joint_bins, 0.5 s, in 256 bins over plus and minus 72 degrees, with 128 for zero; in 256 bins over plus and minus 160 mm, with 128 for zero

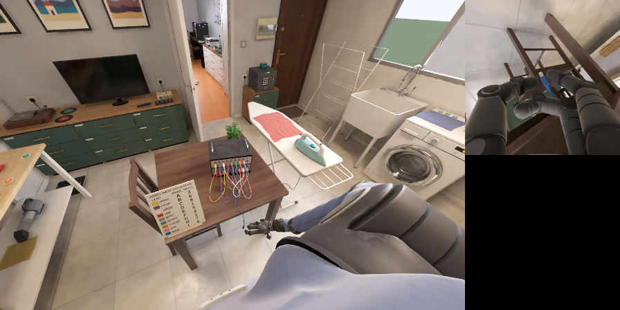R joints 9 56 -80 76 20 17 -4, 475 -402 562, 58 55 -60, -25 82 52, 0, tips 0 -20 169, 15 17 178, -15 -25 119. Torso joints 917. Base. Camera 123 -54 1737, 61 -39 -69, -54 -84 0

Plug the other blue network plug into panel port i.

129 128 128 128 127 128 128 0 128 128 128 128 128 128 128 128 128 128 128 128 128
